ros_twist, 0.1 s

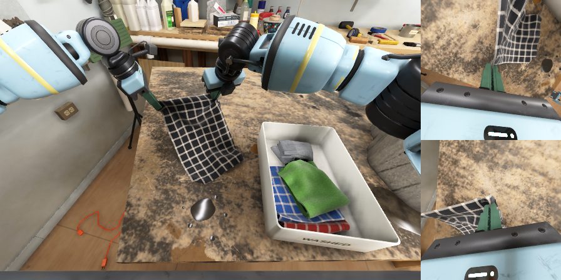R 668 -16 190, 49 22 -85, 41 -91 0, 2. L 611 171 188, 13 -35 -93, -94 -34 0, 2. Base. Head 0 47. Camera 184 0 481, 68 0 -73, 0 -100 0

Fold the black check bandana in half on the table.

right_twist: {linear: {x: -0.062, y: -0.021, z: 0.094}, angular: {x: -0.03, y: 0.05, z: 0.01}}
right_gripper: {position: 0.001}
left_twist: {linear: {x: -0.065, y: -0.018, z: 0.092}, angular: {x: 0.00, y: 0.00, z: 0.00}}
left_gripper: {position: 0.000}
cmd_vel: {linear: {x: 0.000, y: 0.000}, angular: {z: 0.00}}
head: {pan: 0.00, tilt: 0.00}
